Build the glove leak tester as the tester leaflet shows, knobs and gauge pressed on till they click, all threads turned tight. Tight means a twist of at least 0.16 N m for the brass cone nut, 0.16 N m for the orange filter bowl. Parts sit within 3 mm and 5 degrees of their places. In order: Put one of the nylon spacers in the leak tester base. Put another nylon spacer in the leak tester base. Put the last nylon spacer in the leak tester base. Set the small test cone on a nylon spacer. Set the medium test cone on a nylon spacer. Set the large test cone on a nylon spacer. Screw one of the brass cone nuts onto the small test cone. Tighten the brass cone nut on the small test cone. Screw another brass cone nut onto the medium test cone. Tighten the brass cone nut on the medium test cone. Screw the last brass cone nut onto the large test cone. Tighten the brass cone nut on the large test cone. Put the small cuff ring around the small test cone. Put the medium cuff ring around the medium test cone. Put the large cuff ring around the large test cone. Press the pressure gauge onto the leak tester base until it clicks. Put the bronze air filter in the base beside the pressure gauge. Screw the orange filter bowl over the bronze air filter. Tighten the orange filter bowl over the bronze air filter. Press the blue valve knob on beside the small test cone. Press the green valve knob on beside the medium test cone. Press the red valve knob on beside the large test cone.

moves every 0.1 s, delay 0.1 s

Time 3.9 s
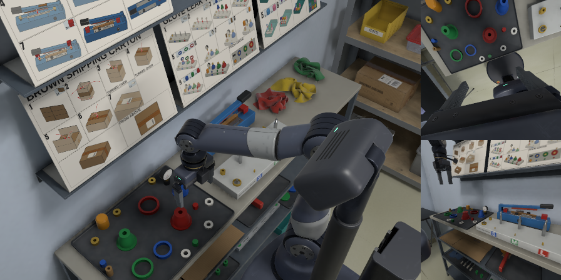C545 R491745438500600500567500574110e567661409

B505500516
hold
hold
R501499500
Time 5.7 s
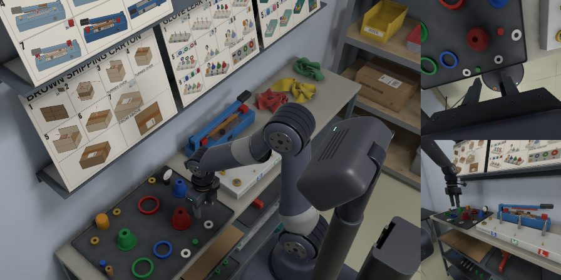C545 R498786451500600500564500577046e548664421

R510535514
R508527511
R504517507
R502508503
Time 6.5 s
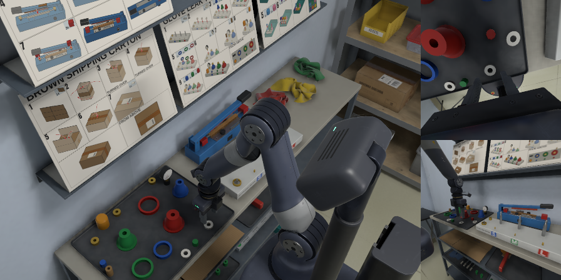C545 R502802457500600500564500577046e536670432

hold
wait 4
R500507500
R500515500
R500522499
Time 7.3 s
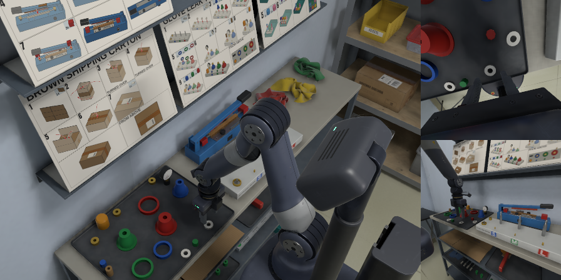C545 R502802457500600500564500577046e535670433

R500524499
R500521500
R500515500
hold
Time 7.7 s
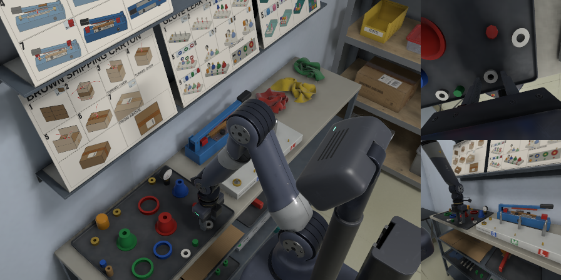C545 R501812457500600500564500577046e527676438

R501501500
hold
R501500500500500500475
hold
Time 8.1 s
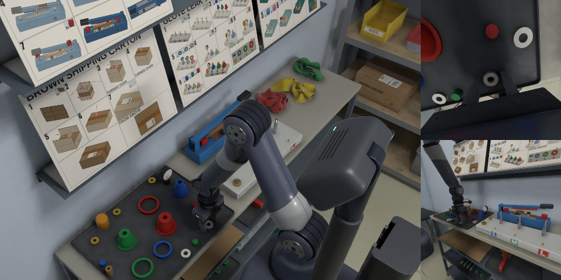C545 R501814457500600500564500577046e526677439

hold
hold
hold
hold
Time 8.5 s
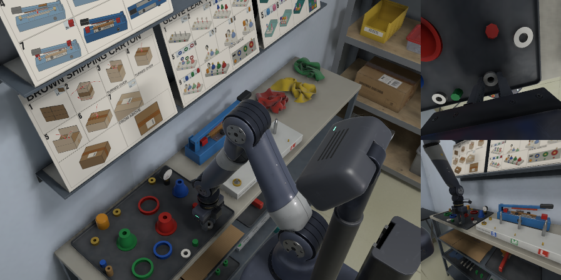C545 R501814457500600500564500577030e526677439

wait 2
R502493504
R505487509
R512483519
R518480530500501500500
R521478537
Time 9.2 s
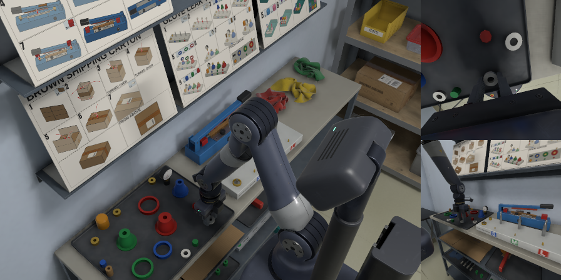C545 R503811460500600500564500577029e531674439

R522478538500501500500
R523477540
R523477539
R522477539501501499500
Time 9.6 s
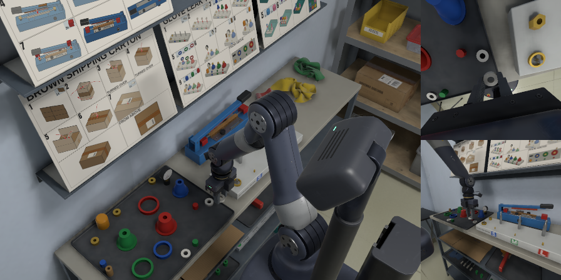C545 R513800478499600499565501576029e542671442

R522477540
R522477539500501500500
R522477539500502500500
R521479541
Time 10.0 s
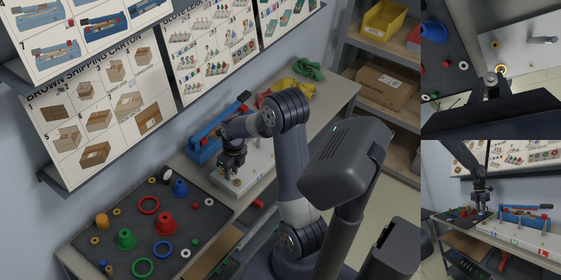C545 R521791494500600500565500576029e549670444

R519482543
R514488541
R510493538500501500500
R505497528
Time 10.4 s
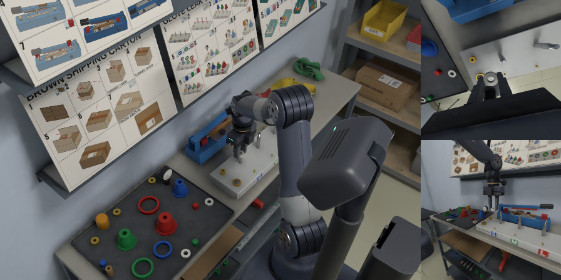C545 R530782512500600500567500575029e553672451

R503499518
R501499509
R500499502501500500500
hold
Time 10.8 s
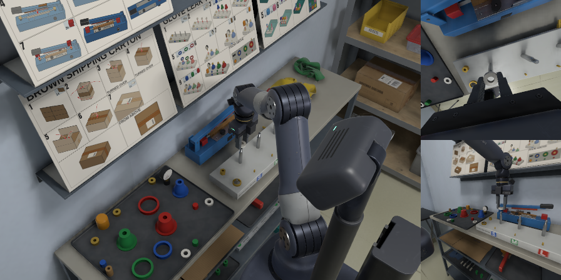C545 R532781523500600499567501574029e553675457

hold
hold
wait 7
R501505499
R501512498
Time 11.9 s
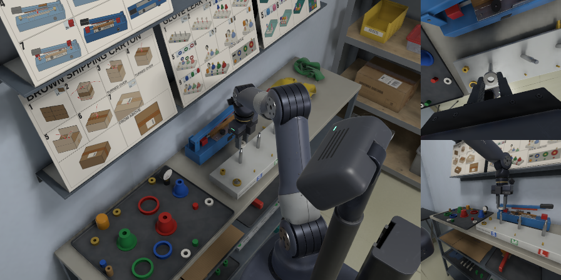C545 R531781523500600500567500574029e553675456

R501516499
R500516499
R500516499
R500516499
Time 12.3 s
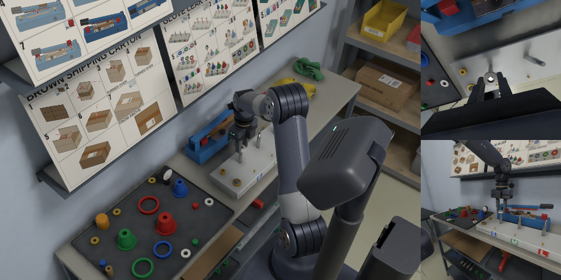C545 R532787523500600500567500574029e552677459

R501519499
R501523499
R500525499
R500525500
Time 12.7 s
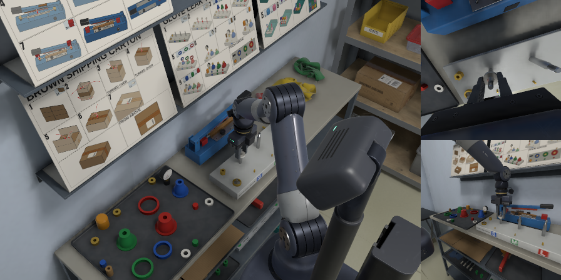C545 R532796523500600500567500574029e551680463

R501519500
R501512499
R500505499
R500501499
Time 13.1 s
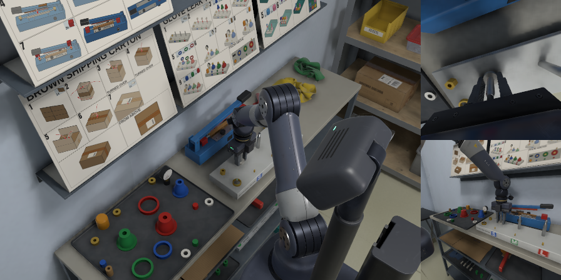C545 R532804523500600500567500574029e549684468

hold
hold
R500500500500500500515
hold
hold
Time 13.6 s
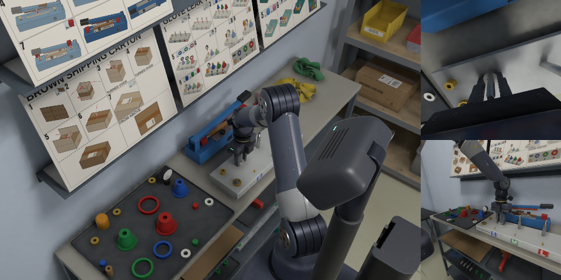C545 R532805523500600500567500574030e549685468

R501499499
hold
hold
hold
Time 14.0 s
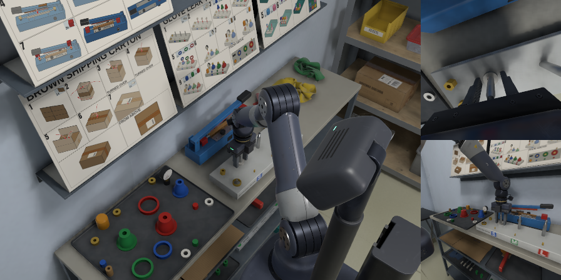C545 R532805523500600500567500574044e549685468

R501493497500502500500
R502485492500504500500
R505479481500508500500
R507477470500513500503
R503480465500519500500
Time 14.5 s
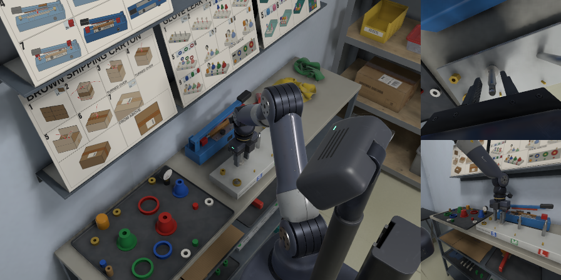C545 R533800519500600500572500569044e551680463

R496486463500525500500
R486494463500529500500
R478500464500532500500
R473505466499534500500
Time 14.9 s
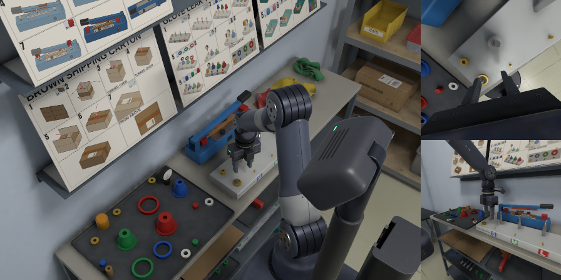C545 R531794503500600501592500539047e551672450

R469508467499536500500
R466512472500535500500
R463515476500534500500
R463517481500530501500
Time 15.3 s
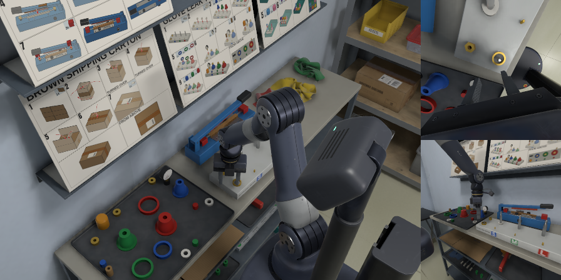C545 R520796490500600500600500494047e545671445

R467516486500526501500
R476512490499519501500
R485508494499512500500
R493504497500505500500
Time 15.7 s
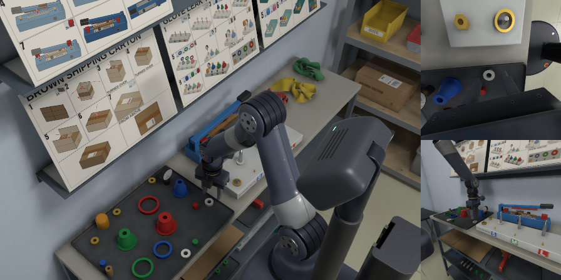C545 R503804482500600500587500451047e535676446

hold
R501499500500500501500
hold
hold
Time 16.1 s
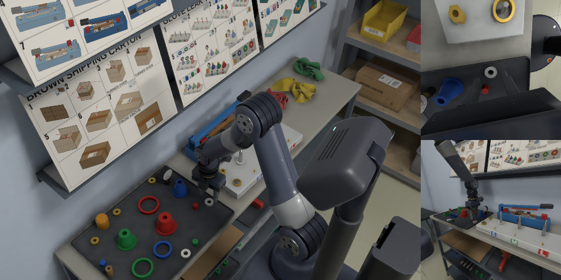C545 R501805481500600500585500447047e533676447

hold
hold
R501500500
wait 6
R501504500
R501510500
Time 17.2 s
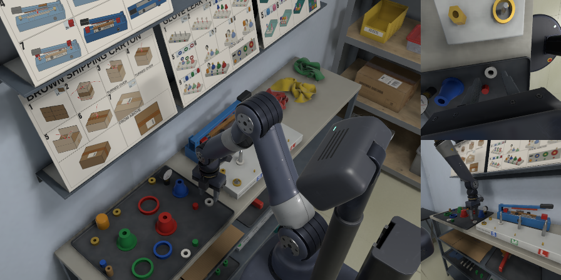C545 R502805481500600500585500447047e533676447

R501515500
R501517500
R500515500
R500510500
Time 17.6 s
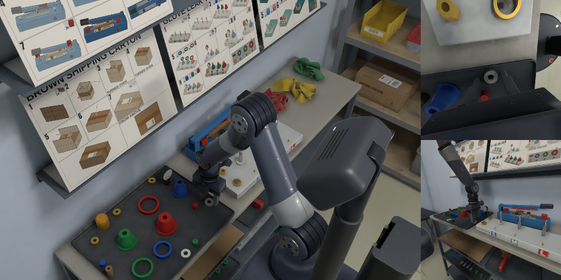C545 R502811481500600500585500447047e530680450

hold
R501501499
R501500499500500500474
hold
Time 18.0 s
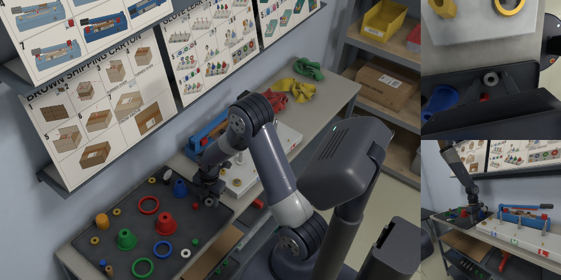C545 R502814481500600500585500447047e529681452

hold
hold
hold
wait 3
R503492503500498500500
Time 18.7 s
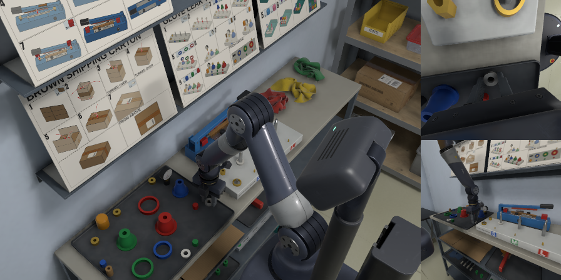C545 R502814481500600500585500447031e529681452

R506484507500496500500
R513477516500490500500
R520472524500485500500
R524467529500482500500
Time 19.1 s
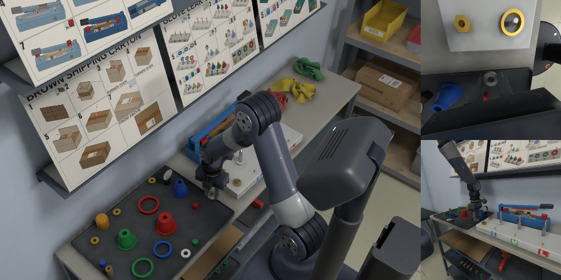C545 R504808485500600500589500454031e533678450

R525467529500480500500
R525467531500479500500
R526469532500479500500
R525473531500480499500
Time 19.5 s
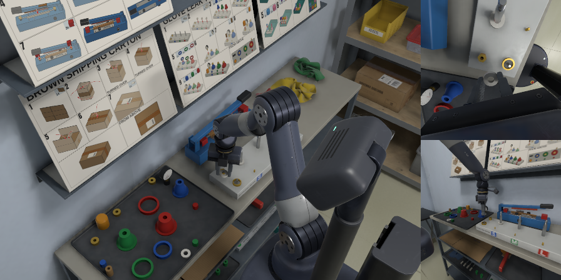C545 R515794498499600500598500482031e544673449

R524476529501481499500
R518483522501486500500
R513488516500489500500
R512491515500490500500
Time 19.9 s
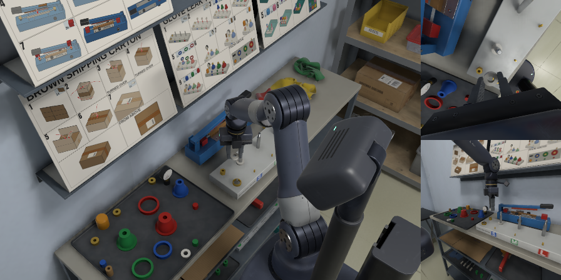C545 R525783511500600500599500510031e550672450

R514491517500489500500
R521491525500484500500
R527491534500478500500
R532496539500475500500
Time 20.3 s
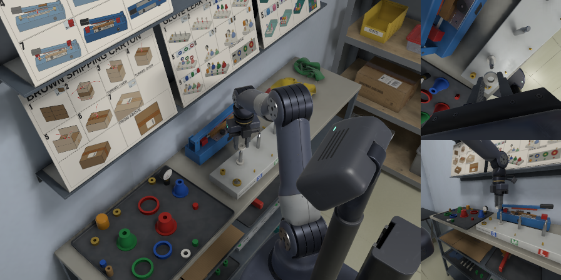C545 R533779521500600500595500532031e553673453

R532502539501474500500
R530506537501476500500
R526507532501479499500
R520505523501484499500
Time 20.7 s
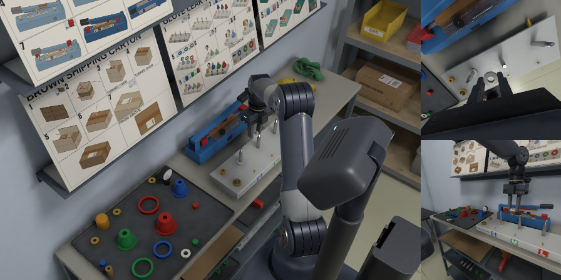C545 R546780538500600500577501564031e558679464

R512503514500490500500
R506501506500495500500
R502500502
hold
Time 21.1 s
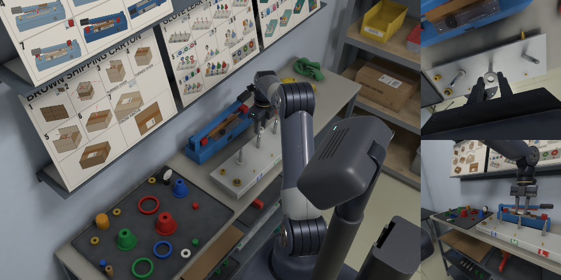C545 R550781543500600500568500574031e560684469

hold
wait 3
R499499498
hold
hold
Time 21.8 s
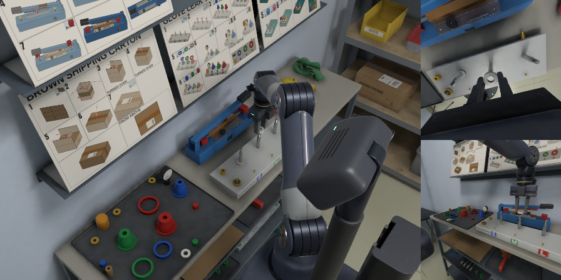C545 R550781543500600500568500574031e560684469

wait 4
R501505499
R501511499
R501515499
R501515499
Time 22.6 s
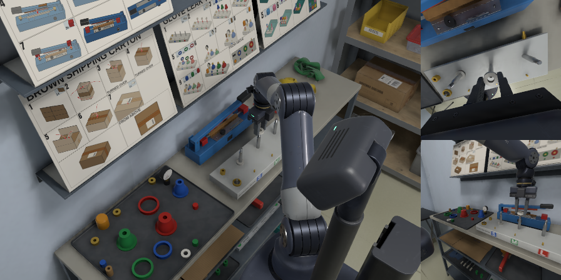C545 R550783543500600500568500574031e560684470

R500516500
R500516499
R500519499
R500522499
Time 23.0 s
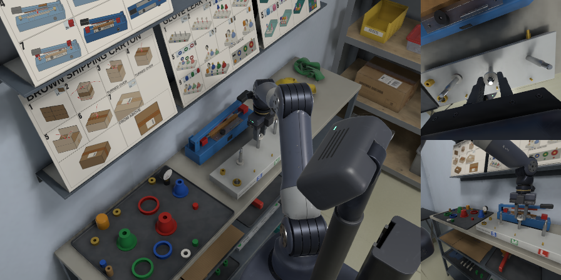C545 R550791543500600500568500574031e559687473

R500524499
R500524499
R501519499
R501511499
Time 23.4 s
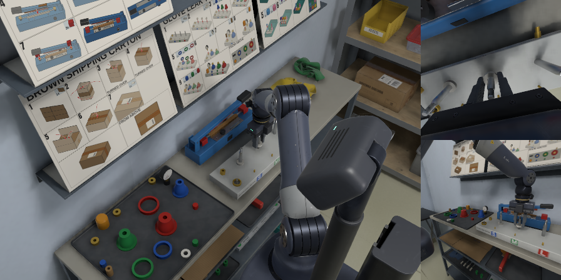C545 R550802543500600500568500574031e559691477

R500504499
R500501499
hold
hold
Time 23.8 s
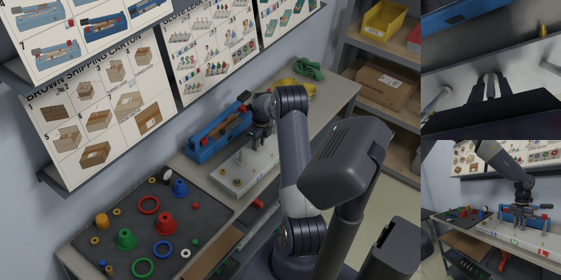C545 R550805543500600500568500574031e559693478

R500499499500500500513
hold
hold
hold
hold
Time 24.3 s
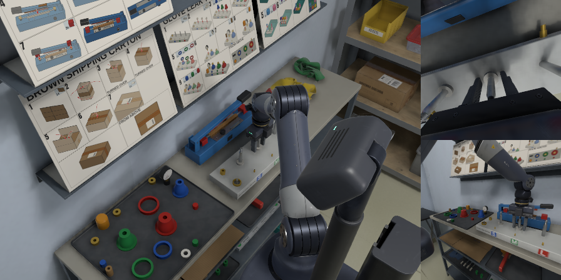C545 R550805543500600500568500574044e558693478

hold
R502494495
R503488489
R505485475
R508485461500499500500
R509485453
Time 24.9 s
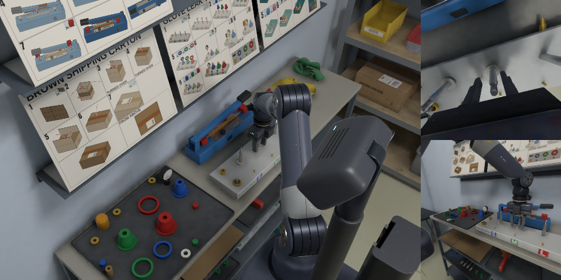C545 R551802540500600500568500574044e559688473

R507485449500499500497
R500487449500498500500
R492491448499498500500
R482496451499498500500
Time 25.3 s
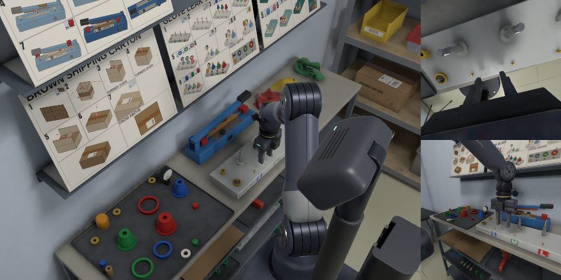C545 R554795516500600501566499575041e561675458

R474500454500498500500
R469503458500498500500
R466505460499497500500
R465506462
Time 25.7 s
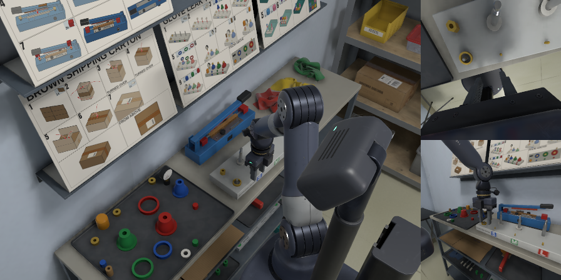C545 R544795496500600501564499577041e557669446

R464506462499498501500
R464505461500498501500
R464506460500498500500
R465506461499498500500
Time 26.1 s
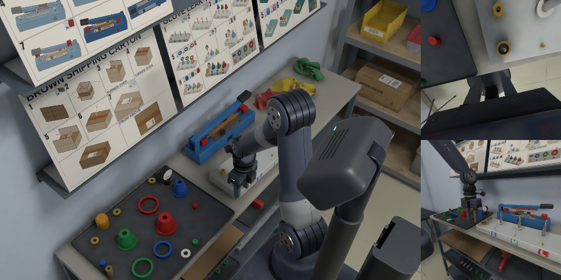C545 R528797479500600501561499579041e550668439

R464506462499497501500
R464506462
R463506461500498501500
R464506461500498500500
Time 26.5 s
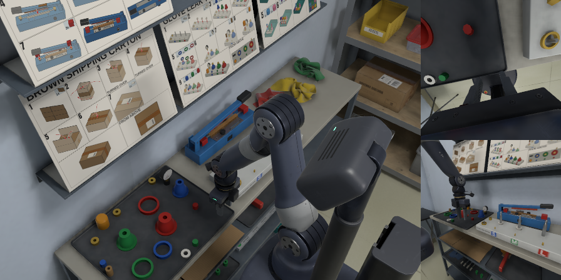C545 R515800464501600500558499581041e542668433

R464506462499498500500
R462506461499498501500
R463505462499498501500
R466505464499497501500
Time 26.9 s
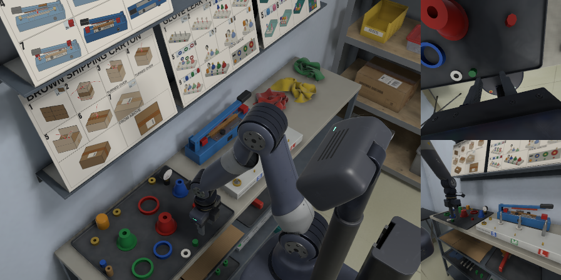C545 R497803444501600501556499583041e532670426

R469505468
R477504477500499501500
R485502484
R493501493
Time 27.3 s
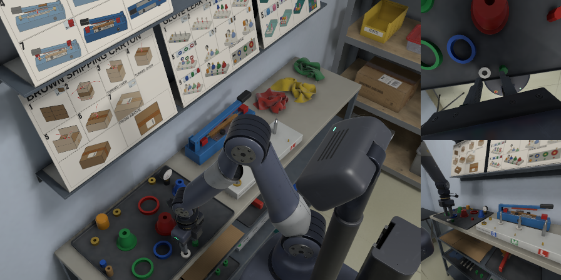C545 R484805430500600501553499585041e524673420

R498500498
hold
hold
hold
hold
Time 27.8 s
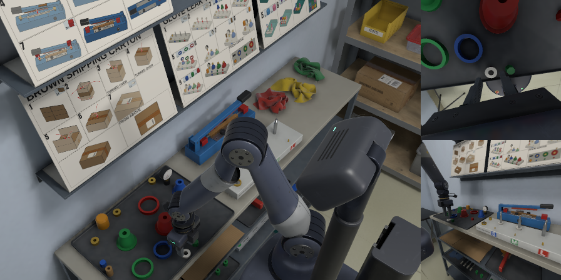C545 R482805428500600500553500585041e523673419

R501500501
R502500502
hold
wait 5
R500504500
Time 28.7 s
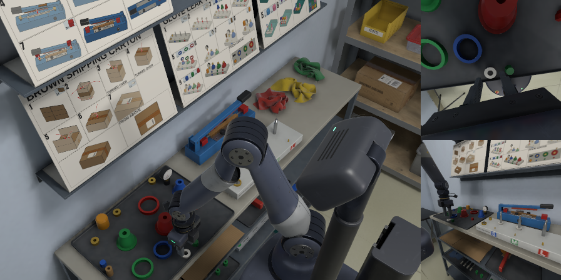C545 R483805429500600500553500585041e523673419

R500510500
R500515500
R500517500
R501515500
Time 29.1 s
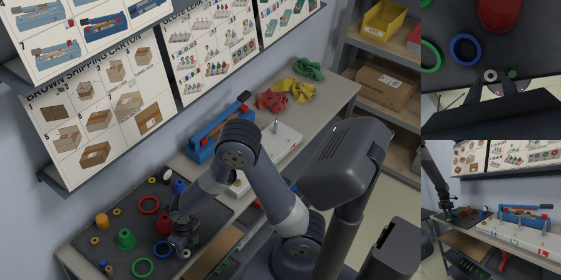C545 R482810429500600500553500585041e520675420

R501509500
R501504500
hold
hold
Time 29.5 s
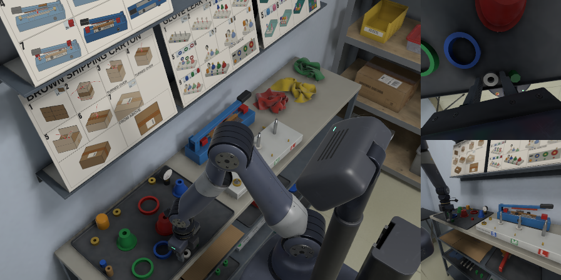C545 R482814429500600500553500585041e516678421

R501499500500500500480
hold
hold
hold
hold
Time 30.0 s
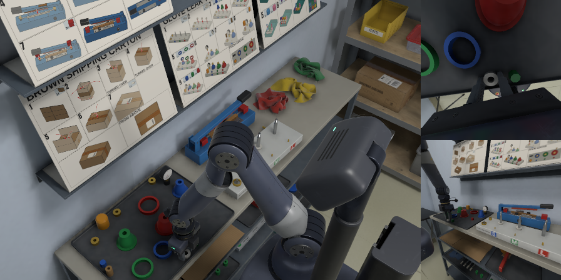C545 R482814429500600500553500585031e516678421

hold
R501490500
R502482502
R507481508
R513484517
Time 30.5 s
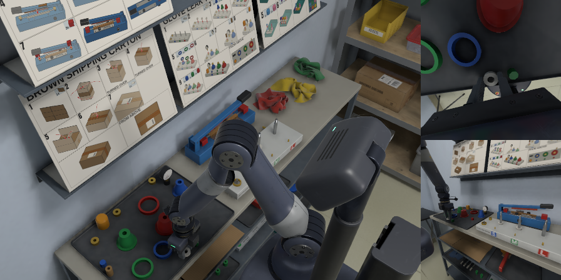C545 R483810429500600500553500585030e519676420

R521487530500501500500
R528489539
R531490543500501500500
R532489544500502499500
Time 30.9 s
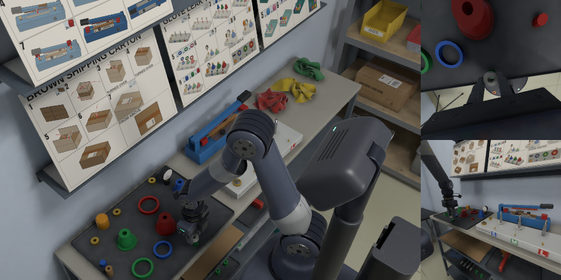C545 R491804441499600500554500584030e528671425

R531489545
R531490545501501500500
R531490544501502500500
R532490544
